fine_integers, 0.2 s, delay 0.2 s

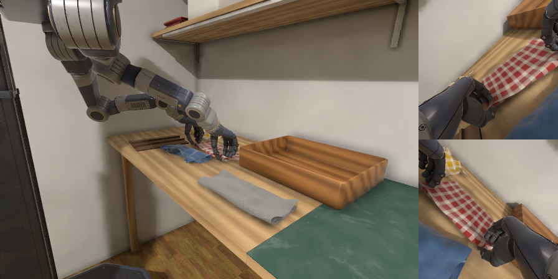R 513 -84 784, 8 1 -100, 99 12 8, 22, tips 15 30 124, 21 67 125, 4 66 125, -12 68 122, -28 69 109. L 526 131 785, 8 -1 -100, -99 12 -9, 17, tips 16 -33 123, 21 -63 125, 4 -66 125, -12 -67 122, -28 -69 109. Base. Camera 0 -721 1070, 56 78 -27, 82 -58 1
51332,-8375,78381,20477,23164,925,2165,1536,2983,12409,2080,6657,12520,386,6638,12544,-1239,6767,12171,-2769,6931,10916,52624,13115,78458,-20491,23066,-1026,1688,1569,-3265,12265,2114,-6258,12463,403,-6649,12453,-1243,-6742,12178,-2755,-6932,10917,0,0,0

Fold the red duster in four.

51321,-8390,77893,20475,23150,936,2440,1541,2691,12394,2082,6650,12492,384,6646,12517,-1241,6760,12174,-2769,6913,10915,52577,13048,77860,-20471,23055,-1096,2488,1534,-2760,12396,2121,-6608,12504,363,-6747,12502,-1246,-6734,12181,-2767,-6939,10915,-18,-24,-1
